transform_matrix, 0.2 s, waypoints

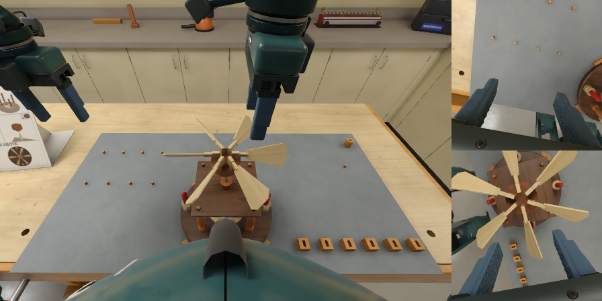R 351 -47 341, 1 6 -100, 100 0 1, 63. L 425 328 290, 0 0 -100, -1 -100 0, 70. Base. Head 0 47. Camera 109 0 523, 68 0 -73, 0 -100 0
right matrix: 0.003 1.000 0.007 0.351 0.998 -0.003 0.058 -0.047 0.058 0.006 -0.998 0.341; gripper: 0.063
left matrix: 1.000 -0.008 -0.002 0.425 -0.008 -1.000 0.002 0.328 -0.002 -0.002 -1.000 0.290; gripper: 0.070
base: 0.000 0.000 0.000
head: -0.001 0.821

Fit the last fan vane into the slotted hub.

right matrix: 0.003 1.000 0.007 0.351 0.995 -0.003 0.099 -0.095 0.099 0.007 -0.995 0.369; gripper: 0.090
left matrix: 1.000 -0.008 -0.002 0.424 -0.008 -1.000 0.002 0.328 -0.002 -0.002 -1.000 0.291
base: -0.001 0.000 0.000
head: 0.005 0.820
